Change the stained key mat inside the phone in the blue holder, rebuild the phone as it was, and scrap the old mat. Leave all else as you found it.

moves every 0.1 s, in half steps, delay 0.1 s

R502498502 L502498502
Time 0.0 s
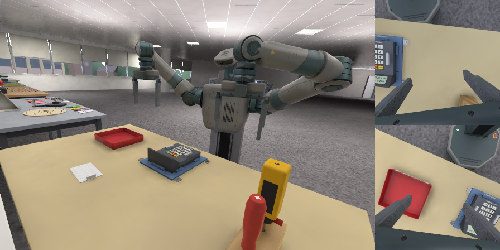C516 R447536483500600500590500457128e428461566 L543543392500600500590500457128e626488410

R502494502 L502494500
R502482500e501484494 L502484500e496488500
R502466500e501468494 L502466500e498470500
R502448500e501452494 L502448502e496454500
R502436502e502446496 L502436502e496446500
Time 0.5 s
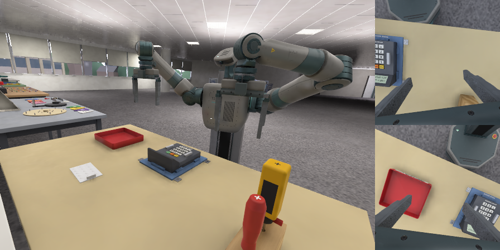C516 R447534483500600500590500457128e428459566 L543541392500600500590500457128e625486410

R502436502e500446496 L502438502e496448500
R502442502e501446494 L502442502e496450500
R502444502e501446494 L502446502e496450500
R502446500e501446494 L502446502e498450500
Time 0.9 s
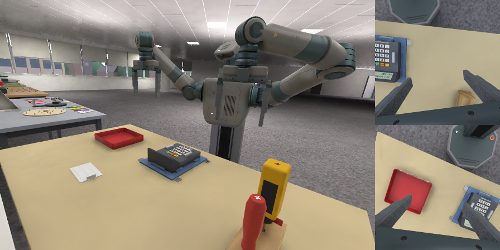C516 R447524483500600500590500457128e428450566 L543530392500600500590500457128e625477410

R504448500e499448494 L502448502e498450498
R504446502e499446494 L504446502e498450498
R504444502e499446494 L504444500e498448498
R502444502e501446494 L502446500e498448498
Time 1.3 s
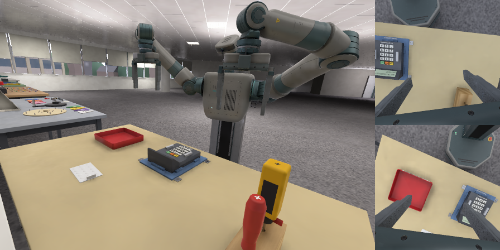C516 R447515483500600500590500457128e428441566 L543521392500600500590500457128e625468410

R502454502e499450494 L502454500e498452498
R502470502e497460494 L502470502e498466496
Re497478494
hold
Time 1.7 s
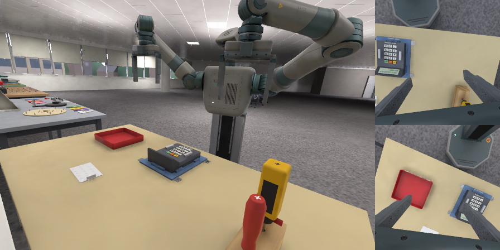C516 R447507483500600500591500457128e428432566 L543513392500600500590500457128e625459410

hold
hold
hold
hold
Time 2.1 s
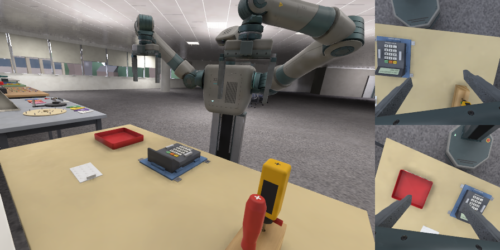C516 R447507483500600500590500457128e428431566 L543513392500600500590500457128e626459410

hold
B508496497
B520490492
B533483487
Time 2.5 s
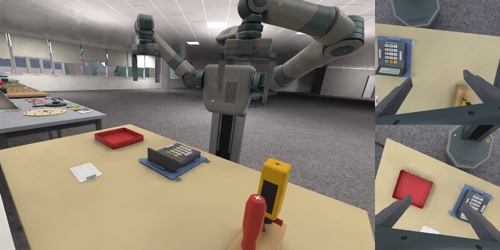C516 R446506483500600500590500457128e427431566 L542512392500600500590500457128e624459409

B539480484
B539480484
B531485487
B517491493
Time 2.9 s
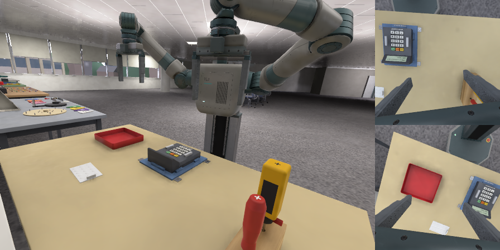C516 R427508476501600501588500453128e415431561 L519514381501600501588500453128e605459397

hold
hold
hold
hold
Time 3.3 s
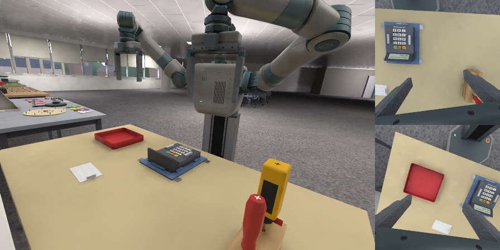C516 R426506478500600500588500452128e411431561 L518512381500600500588500452128e601458394

hold
hold
hold
hold
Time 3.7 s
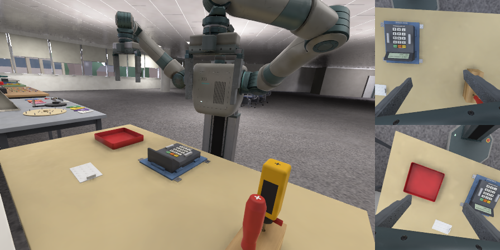C516 R425507477500600500588500452128e411431561 L516513380501600500588500452128e600459394

hold
hold
hold
hold
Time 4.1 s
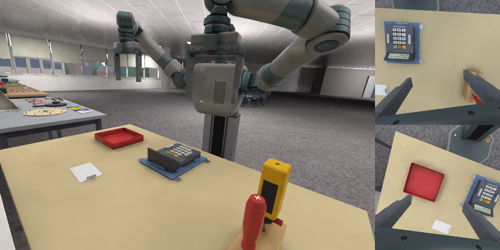C516 R425506477500600500588500452128e411431561 L517513381500600500588500452128e600459394

hold
R502498504
R499498506500502500500
R495498508498504500500
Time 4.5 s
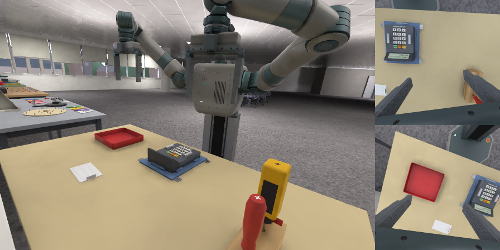C516 R425507477500600500588500452128e411431561 L517513381500600500588500452128e600459394

R489498511498506500500
R484498516496508500500
R480498522496510500500e497508526
R477498526496512498500e499510532
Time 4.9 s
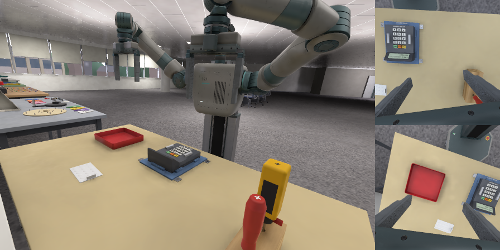C516 R423507479501600499586499449128e410433563 L517513381500600500588500452128e600459394

R475500527496514498500e498512536
R472502531494518497500e494520540
R470504533494518497500e491524545
R468506537492520495500e491530549
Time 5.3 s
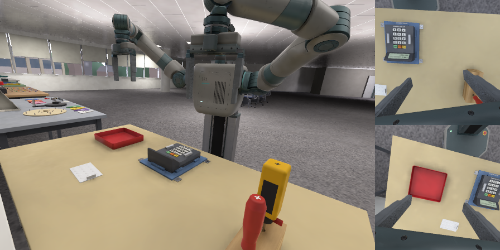C516 R418507483502600495581496442128e410435570 L517513381500600500588500452128e600459394

R467510541493520493500e490536551
R467514541493522493500e490540555
R469518541493522493500e490546555
R471522541493522491500e488550553
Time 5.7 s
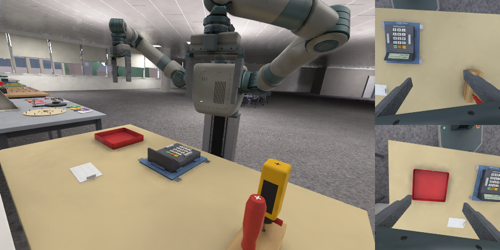C516 R412509490505599490573490433128e408442581 L517513381500600500588500452128e600459394

R474528539493522489500e486558553
R476534538491522487500e486562551
R482540534491522487500
R487544529492520485500
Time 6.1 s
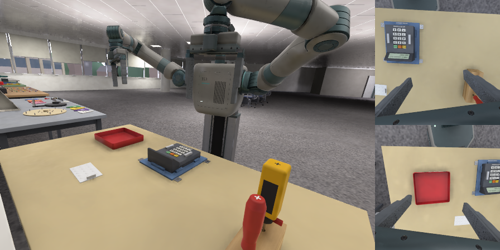C516 R407514496511598484563481424128e406452591 L517513381500600500588500452128e600459394

R493548523494518483500
R500552516494516481500e481582528
R505554509494516481500e482584522
R512558499494514481500e480588516
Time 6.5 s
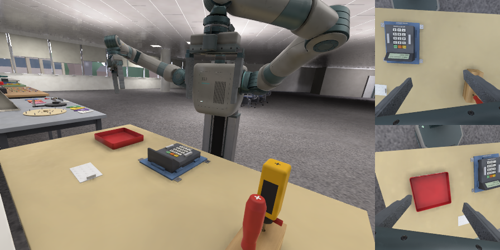C516 R406523500519596478552471419128e403467598 L517513381500600500588500452128e600459394

R521558490494510481500e476594501
R528560481494506481500e473598489
R535558472494504481500e472600481
R542556464496502481500e469602467
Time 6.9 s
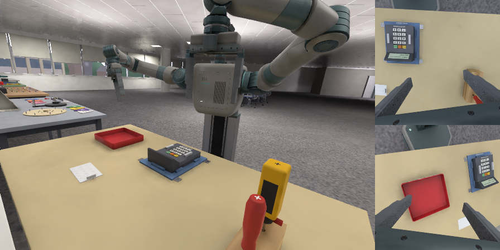C516 R409533498528592473543463418128e399482600 L517513381500600500588500452128e600459394

R549552457496500481500
R556548450498496484500e468598442
R563542442498494486500e467594432
R569538439499490488500e468584420
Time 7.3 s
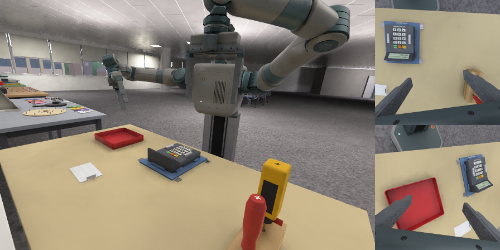C516 R417542490538588471539456419128e395497595 L517513381500600500588500452128e600459394

R573532436499488490500e472572410
R578526432501486492500e472560402
R580520434503484494500e475546397
R581516436502484496500e480534391
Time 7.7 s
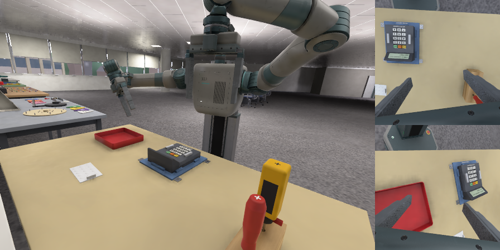C516 R428548479545585474542454421128e390510581 L517513381500600500588500452128e600459394

R581512440502482500500e482522391
R581508442504482502500e484510392
R578506446503482506500e488498388
R578502452505482509500e492488386
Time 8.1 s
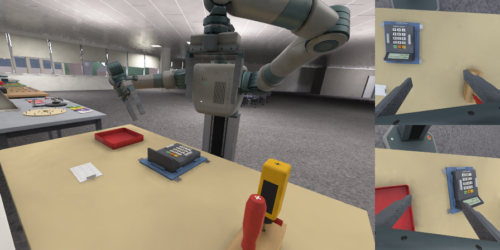C516 R442551469548586481550456425128e386515563 L517513381500600500588500452128e600459394

R573500458505482511500e496480393
R568500463505482513500e502474392
R562500467504484515500e505464396
R558498470504484519500e507456402
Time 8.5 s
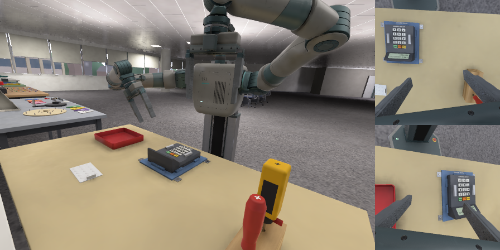C516 R454551461544589489560462430128e385511544 L517513381500600500588500452128e600459394

R551498475504486521500e510450409
R545496479504486521500e513448413
R538498482504488521500e517446419 Le496502500
R530498485502490522500e520446426
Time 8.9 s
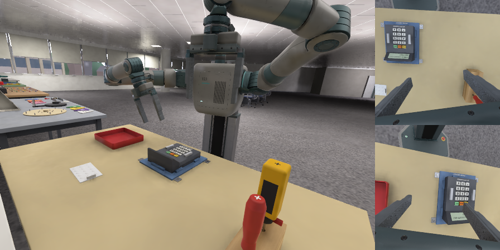C516 R462552457534594495570471434128e387503528 L517513381500600500588500452128e600458394

R526498487502490522500e521444432
R519498490502490522500e523438440
R515498492502492520500e524442446
R511496493502494520500e523446452
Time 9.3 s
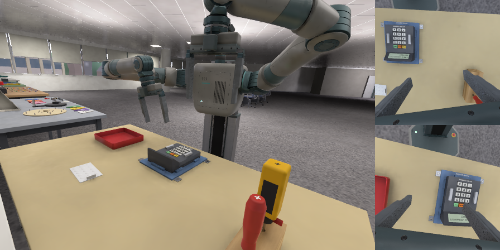C516 R466552454522598498577482439128e390493516 L517513381500600500588500452128e600458394

R509496495502494520500e523448456
R504496496502496518500e524452460
R502496496500496516500
R500496496500498514500e519462474
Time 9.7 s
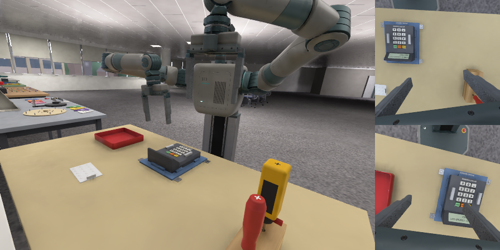C516 R467551453510599500580492441128e394484508 L517513381500600500588500452128e600458394

R498496498500498514500
R498496500501498512500e516468480
R500498500501498510500
R500496500
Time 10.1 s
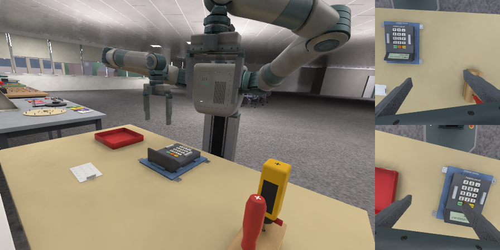C516 R467551452503600500581498442128e398478504 L517513381500600500588500452128e600458394

R500498500500500504500
hold
R500498502
hold
hold
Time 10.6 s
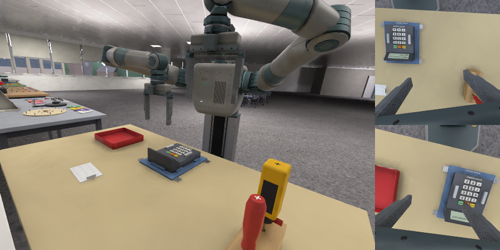C516 R466551452500600500581500442128e399476503 L517513381500600500588500452128e600458394

hold
hold
R502498502
R502498504
hold
hold
R502498502
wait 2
R519506492e512496479 L491522507500502500500
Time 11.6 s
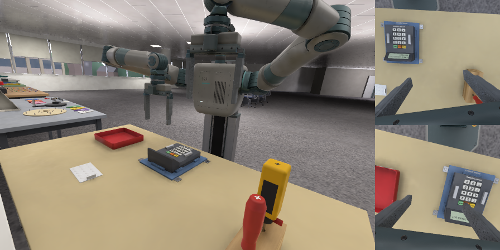C516 R466551452500600500581500442128e399476503 L517513380500600500588500452128e600458394

R536514480500502500500 L481548512500506500500
R562526465500504502500 L466584516500508500500
R582536453500506502500 L456606519500512500500
R594544446500506500500 L449622523500512500500
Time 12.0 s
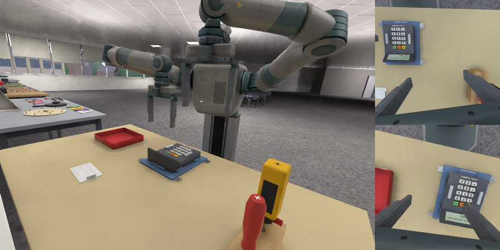C516 R473554448500600500581500441128e402476497 L513522382500600500586500450128e598462393

R596550446500506500500e572524397 L447626526500514502500e450562482
R590556447498508500500e570530407 L447626526500512502500e447562484
R581562457e565536419 L445626526500514502500e443564488
R556560470e540544446 L447626526500514502500
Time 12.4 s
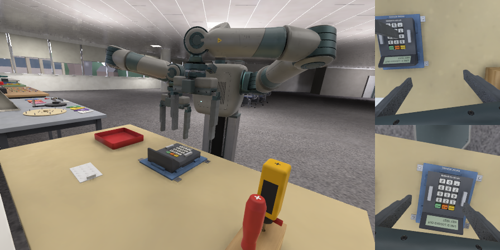C516 R489563439499600501578501437128e414479479 L504544386500600500582500443128e590472390

R528554487498502498500e523538470 L447622526500514502500
R506536497e505526490 L455602523498510502500
Re498514500 L464576518498508502500
L481544512
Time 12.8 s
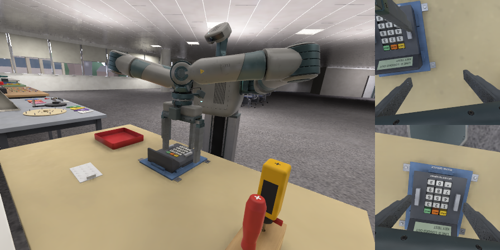C516 R494571436500600500577501436128e420485472 L495564390500600500578500437128e580483388

R502498504 L493520505500502500500
hold
hold
L500498502
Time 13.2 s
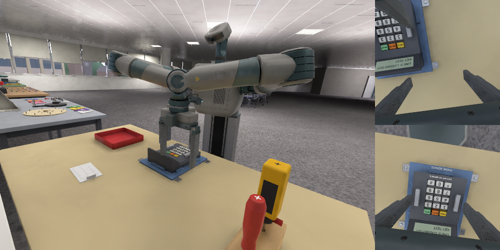C516 R494571436500600500577500436128e419485472 L494568390500600500577500436128e577486388

hold
hold
hold
L502496504
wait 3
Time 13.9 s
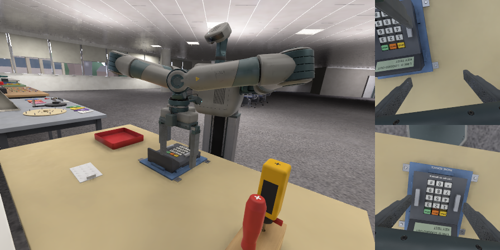C516 R494571436500600500577500436128e419485472 L494568391500600500577500436128e577486388

hold
R500508502 L500514502
R500518502 L500532502
R500526502 L502548502
R500528500 L504548504
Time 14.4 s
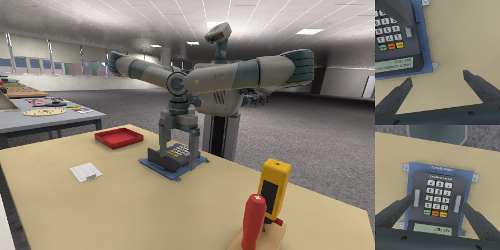C516 R494573436500600500577500436128e419486472 L494571391500600500577500436128e577487388

R500532502 L511532511
R502532502 L516518520
R502524502 L518510522
L516510522
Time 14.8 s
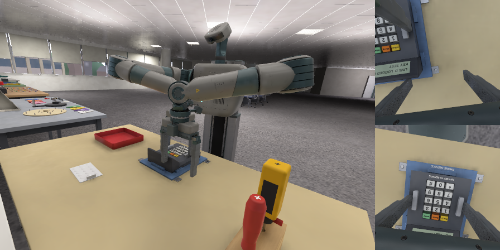C516 R493579436500600500577500436128e419490471 L495577392500600500577500436128e578491387

L514512520
hold
hold
L510510515
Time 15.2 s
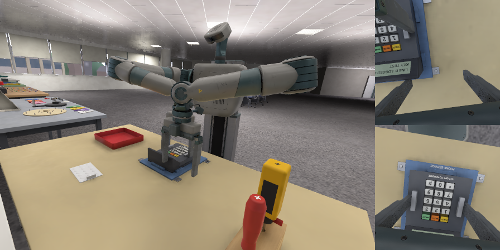C516 R493580436500600500577500436128e419491471 L495577393498600500579502439128e580491387

hold
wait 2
R502498502500500500460
R502498502500500500460
R502498502500500500490
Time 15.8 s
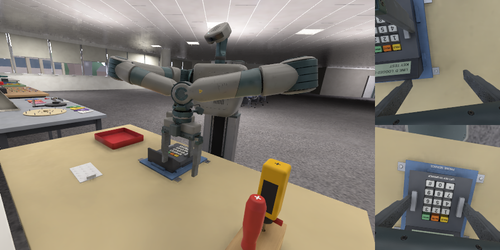C516 R493580436500600500577500436125e419491471 L495577393498600500579502439128e580491387

R502498502500500500490
R502496502500500500490
R502492502
R502486502
R502480502
R502480502
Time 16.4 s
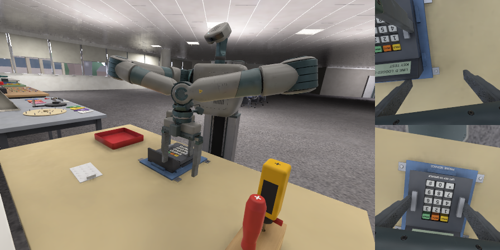C516 R493579436500600500577500436125e420491471 L495577393497600500580502439128e580491387

R502476502
R502474504
R502478504
hold
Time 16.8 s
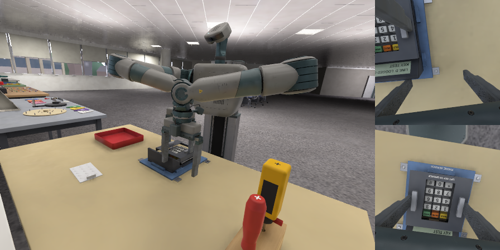C516 R494575436500600500577500436125e419489471 L495577393497600500580502439128e580491387

hold
hold
L502502504
R502494502 L493492493
R500476502 L489470489e477486506
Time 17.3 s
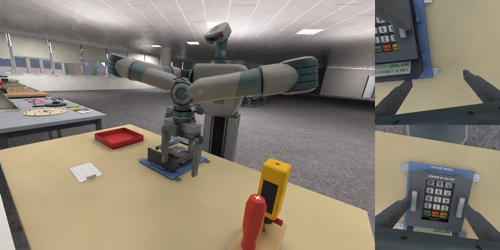C516 R494574436500600500577500436125e419488472 L495577393498600500579502439128e580491387

R496458496 L492444483498506498490e483466506
R475444471 L517420476
R454446445 L547412471500504500491
R434458420 L579416460
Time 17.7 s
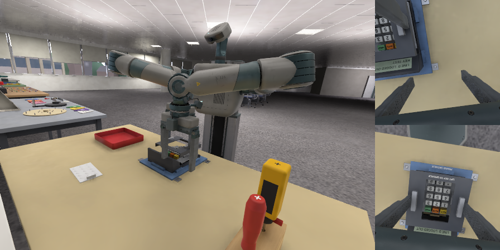C516 R493569435500600500577500437125e419484473 L495570390500600500577500436118e579487388

R426476407e491496509 L596426454500504500491
R420488403 L604436447
R416494400 L607442445500504498491
R416498402 L605446439e592484506
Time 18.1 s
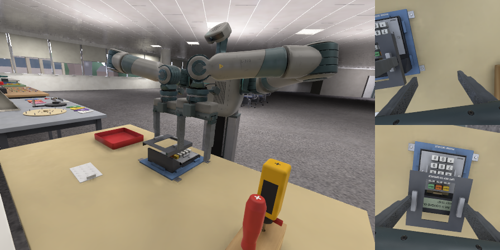C516 R481564420501600501577500436125e417483475 L509557383499600500576501435100e594481387

R416502402 L602448433500502498491e584484509
R418510403 L595446424500502500500e569486510
R420524405 L587446417500502500495e557488510
R429550416 L578446408
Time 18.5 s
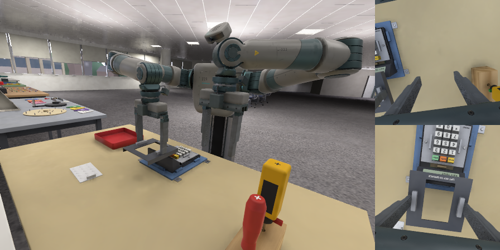C516 R466564403501600501577500436125e419486473 L526548371499600500575501434082e610478388

R437574429 L571446403498502498500
R457592453 L562446396498504498500
R475594473 L554446393
R489578489 L550448393
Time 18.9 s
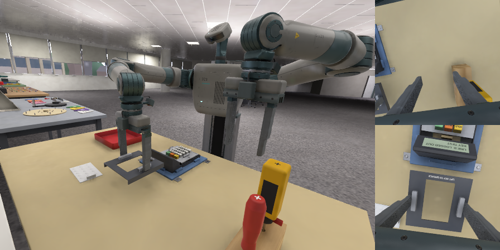C516 R455574390501600501577500436125e423494468 L539539354499600501574501433077e617476390

R498556498 L545450396498502500500e462486496
R500530502 L538458414
L527468435
L516480464
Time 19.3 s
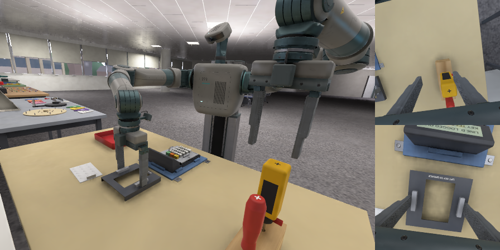C516 R454586388500600501577500436125e424501466 L547531336499600501573502431077e613474390

L506490485
hold
hold
hold
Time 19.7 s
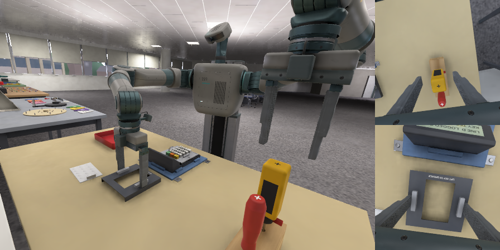C516 R454586388500600500577500436125e424501467 L549529331499600500573501431077e611473390

hold
hold
L498498504
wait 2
R500500502500502500510 L492520499
L487546493
L478580483500498498500
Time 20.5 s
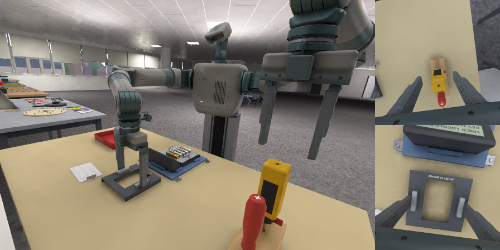C516 R454586388500600500577500436128e424501467 L549529331499600500573500431077e611474390

R498498502 L474602479
R498482502 L472612479e455556485
R499462506 L476610481500498500500e459556488
R512446523 L483598488e473550493
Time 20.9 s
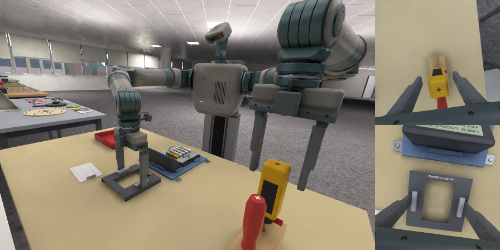C516 R454586388500600500577500436128e424501467 L545545327500600501573500432077e606482387

R523442545 L490584497e483548494
R528454555 L493564507e490538495
R525466549 L491546513e492526497
R515482532 L482524518
